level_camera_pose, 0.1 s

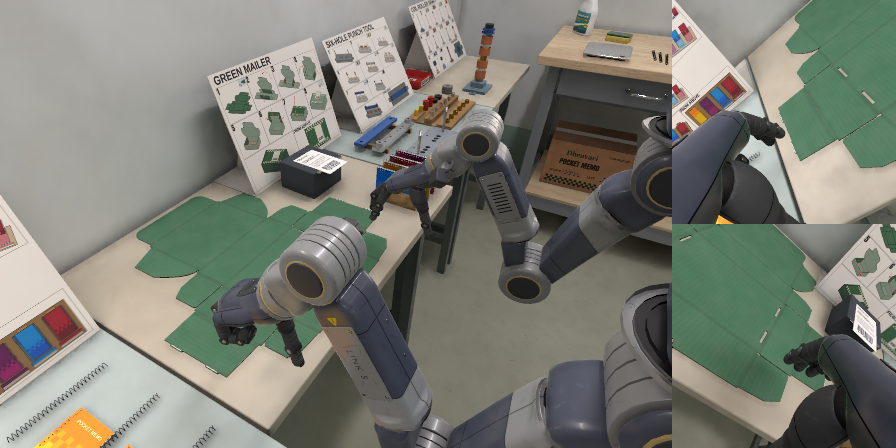R 130 511 713, 0 100 0, -86 0 51, 96, tips 15 -11 124, 21 104 125, 4 105 125, -13 105 122, -28 103 103. L -100 490 402, 0 100 0, 86 0 -52, 96, tips 15 12 123, 23 -106 124, 6 -106 125, -10 -40 68, -21 -39 61. Base. Camera 1402, 0 59 81, 100 0 0
R532628428500600500414500551096t500500500i500500500m500500500r500500500l500500500 L475622351500600500586500448096t500500500i500500500m500500500r500500500l500500500 B500500500

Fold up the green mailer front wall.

R525627434497600504409496542078t500513501i500488501m500487500r500488500l500493503 L471622354i499500500r500500498l501500499
